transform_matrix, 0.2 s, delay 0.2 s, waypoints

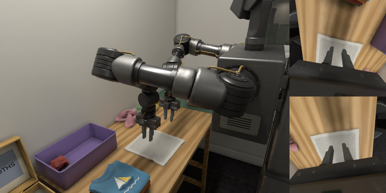R 429 -82 132, 7 0 -100, -100 0 -7, 28. L 431 139 133, 7 0 -100, 100 0 7, 27. Base. Camera -9 794 662, 52 -77 -37, -83 -55 -4
right matrix: -0.003 -0.998 0.066 0.429 -1.000 0.003 0.000 -0.082 0.000 -0.066 -0.998 0.132; gripper: 0.028
left matrix: 0.004 0.997 0.072 0.431 1.000 -0.004 0.000 0.139 0.001 0.072 -0.997 0.133; gripper: 0.027
base: 0.000 0.000 0.000

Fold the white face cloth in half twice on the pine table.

right matrix: -0.004 -0.998 0.070 0.435 -1.000 0.004 0.000 -0.083 0.000 -0.070 -0.998 0.129; gripper: 0.031
left matrix: 0.004 0.997 0.073 0.437 1.000 -0.004 0.001 0.139 0.001 0.073 -0.997 0.128; gripper: 0.030
